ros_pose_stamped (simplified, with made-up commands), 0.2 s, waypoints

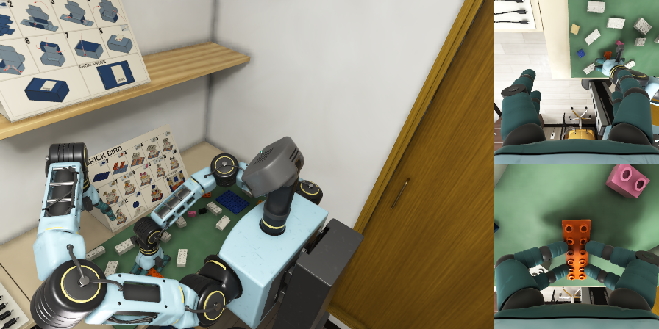R 383 139 22, 0 0 -100, 2 -100 0, 20, tips 19 -18 109, 19 18 109, -19 18 109, -19 -18 109. L 435 292 341, 0 0 -100, 0 -100 0, 112, tips 19 66 131, 19 -66 131, -19 -66 131, -19 66 131. Base. Camera -182 543 1027, 43 -68 -59, -78 -61 14
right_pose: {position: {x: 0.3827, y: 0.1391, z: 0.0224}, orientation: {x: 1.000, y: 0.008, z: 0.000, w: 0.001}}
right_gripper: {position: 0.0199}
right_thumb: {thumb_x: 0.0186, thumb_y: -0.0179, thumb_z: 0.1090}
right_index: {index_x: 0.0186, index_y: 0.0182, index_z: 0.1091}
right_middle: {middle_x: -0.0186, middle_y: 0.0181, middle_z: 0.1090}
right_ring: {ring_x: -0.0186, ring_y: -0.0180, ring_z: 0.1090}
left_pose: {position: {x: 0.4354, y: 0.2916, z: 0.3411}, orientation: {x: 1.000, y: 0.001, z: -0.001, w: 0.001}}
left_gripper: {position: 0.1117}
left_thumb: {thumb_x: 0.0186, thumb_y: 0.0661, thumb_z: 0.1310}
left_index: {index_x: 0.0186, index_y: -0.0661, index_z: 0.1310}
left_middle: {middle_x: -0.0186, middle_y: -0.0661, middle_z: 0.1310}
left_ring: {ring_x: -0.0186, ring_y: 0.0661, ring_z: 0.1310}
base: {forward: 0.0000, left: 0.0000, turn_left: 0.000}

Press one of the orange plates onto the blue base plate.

right_pose: {position: {x: 0.3832, y: 0.1339, z: 0.0447}, orientation: {x: 1.000, y: 0.017, z: 0.000, w: 0.001}}
right_gripper: {position: 0.0049}
right_thumb: {thumb_x: 0.0186, thumb_y: -0.0141, thumb_z: 0.1072}
right_index: {index_x: 0.0186, index_y: 0.0125, index_z: 0.1062}
right_middle: {middle_x: -0.0186, middle_y: 0.0124, middle_z: 0.1061}
right_ring: {ring_x: -0.0186, ring_y: -0.0130, ring_z: 0.1060}
left_pose: {position: {x: 0.4355, y: 0.2915, z: 0.3412}, orientation: {x: 1.000, y: 0.001, z: -0.001, w: 0.001}}
